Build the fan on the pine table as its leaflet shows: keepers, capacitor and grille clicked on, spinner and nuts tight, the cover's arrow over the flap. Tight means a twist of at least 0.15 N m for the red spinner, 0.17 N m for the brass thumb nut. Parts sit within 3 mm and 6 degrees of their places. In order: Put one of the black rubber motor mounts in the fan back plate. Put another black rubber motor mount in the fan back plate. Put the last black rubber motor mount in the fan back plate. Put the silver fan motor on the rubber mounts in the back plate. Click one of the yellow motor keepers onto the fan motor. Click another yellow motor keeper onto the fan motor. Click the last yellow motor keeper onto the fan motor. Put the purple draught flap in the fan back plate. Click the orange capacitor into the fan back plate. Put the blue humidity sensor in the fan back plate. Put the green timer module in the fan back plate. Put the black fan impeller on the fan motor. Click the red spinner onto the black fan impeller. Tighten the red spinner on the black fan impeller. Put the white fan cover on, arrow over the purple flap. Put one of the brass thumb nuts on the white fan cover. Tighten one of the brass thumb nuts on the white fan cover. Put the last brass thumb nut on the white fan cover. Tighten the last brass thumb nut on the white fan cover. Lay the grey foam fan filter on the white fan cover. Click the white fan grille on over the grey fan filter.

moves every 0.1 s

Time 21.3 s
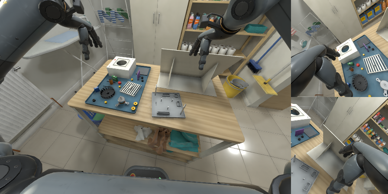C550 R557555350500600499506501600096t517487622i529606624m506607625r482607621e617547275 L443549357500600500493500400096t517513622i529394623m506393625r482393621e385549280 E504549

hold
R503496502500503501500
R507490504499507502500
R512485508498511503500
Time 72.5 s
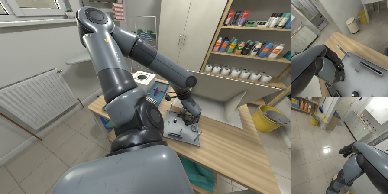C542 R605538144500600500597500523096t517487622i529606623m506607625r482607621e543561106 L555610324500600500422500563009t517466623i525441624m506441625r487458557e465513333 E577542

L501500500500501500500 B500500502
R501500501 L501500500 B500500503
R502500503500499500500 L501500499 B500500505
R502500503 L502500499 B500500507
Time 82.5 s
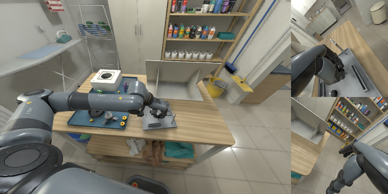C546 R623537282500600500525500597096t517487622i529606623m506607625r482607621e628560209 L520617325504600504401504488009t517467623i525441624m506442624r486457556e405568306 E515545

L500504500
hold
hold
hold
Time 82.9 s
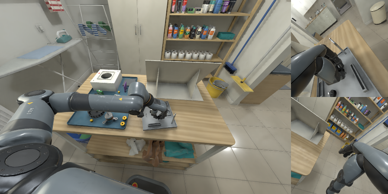C546 R623537282500600500525500597096t517487622i529606623m506607625r482607621e628560209 L520618325504600503401504488009t517467623i525441624m506442624r486457556e405569306 E515545

L500505500
L500509500
L500511500
L500510500
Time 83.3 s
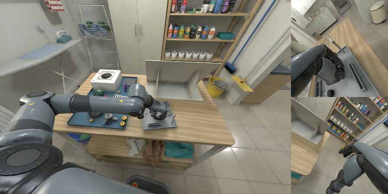C546 R623537282500600500525500597096t517487622i529606623m506607625r482607621e628560209 L520621325504600504401504488009t517467623i525441624m506442624r486457556e405570306 E515545

L500508500
L500505500
hold
hold
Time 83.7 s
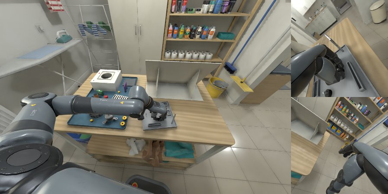C546 R623537282500600500525500597096t517487622i529606623m506607625r482607621e628560210 L520623325504600504401504488009t517467623i525441624m506442624r486457556e406572306 E515545

hold
L500502500
L500500500t500492498i500504499m500505498
Lt500497499i500501499m500502499
Lt500501500i500499500m500499500
Lt500501500
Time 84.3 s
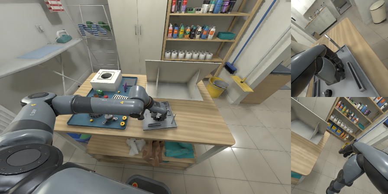C546 R623537282500600500525500597096t517487622i529606623m506607625r482607621e628560209 L520623325504600504401504488011t517468623i525440624m506441625r486457556e406571305 E515545

Lt500502500i500498500m500498500
L500500500t500502500i500497500m500498500
Lt500505500i500495500m500496500
L499500500
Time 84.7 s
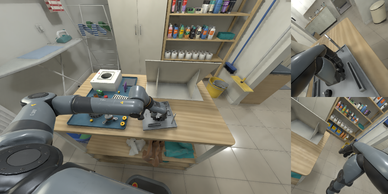C546 R623537282500600500525500597096t517487622i529606623m506607625r482607621e628560209 L520623325504600503401504488016t517470623i525437624m506438625r486457556e406571305 E515545

Lt500505500i500498500
hold
L500498500
L500491500
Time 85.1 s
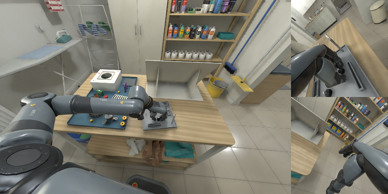C546 R623537282500600500525500597096t517487622i529606623m506607625r482607621e628560209 L520623325504600503401504488023t517474623i525435624m506436625r486457556e405571305 E515545

L499482500t500502500i500497500m500495500r500501503
L493478500500503500500t500507500i501491500m500489499r500502506
L485479500500508501500t500513501i501485501m500484500r500503506
L471484501500513501500i501486500m500486500r500502506
